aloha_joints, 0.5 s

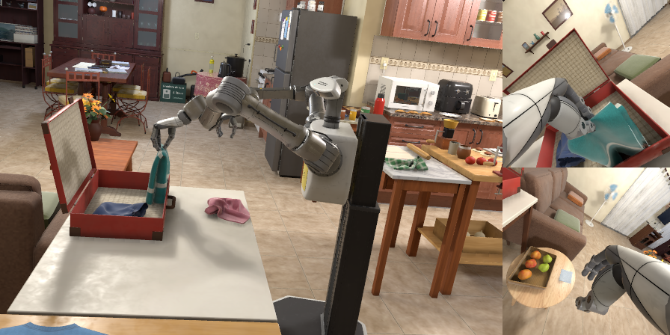R joints 58 110 -62 103 -84 47 -160, 535 -518 192, 0 0 -100, 99 -11 0, 44, tips 14 21 134, 25 81 135, 7 81 135, -11 81 131. L joints 116 42 -108 105 63 -67 108, 726 41 239, 18 4 -98, -96 -20 -18, 4, tips 16 -34 135, 23 -53 135, 6 -55 137, -11 -52 132. Torso joints 604. Base. Camera 218 1891 762, 7 -96 -29, -99 -10 11
[2.019, 0.739, -1.890, 1.841, 1.106, -1.173, 1.893, 0.04, 0.016, -0.034, 0.135, 0.023, -0.053, 0.135, 0.006, -0.055, 0.137, -0.011, -0.052, 0.132, 1.010, 1.922, -1.083, 1.790, -1.475, 0.824, -2.793, 0.42, 0.014, 0.021, 0.134, 0.025, 0.081, 0.135, 0.007, 0.081, 0.135, -0.011, 0.081, 0.131, 0.604, 0.000, 0.000, 0.000]

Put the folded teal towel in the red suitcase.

[1.946, 0.701, -1.926, 1.756, 1.027, -1.117, 1.903, 0.00, 0.019, -0.061, 0.126, 0.021, -0.039, 0.129, 0.006, -0.045, 0.133, -0.011, -0.052, 0.132, 1.010, 1.923, -1.082, 1.791, -1.475, 0.824, -2.793, 0.42, 0.014, 0.021, 0.134, 0.025, 0.081, 0.135, 0.007, 0.080, 0.135, -0.011, 0.082, 0.131, 0.604, 0.000, 0.000, 0.000]
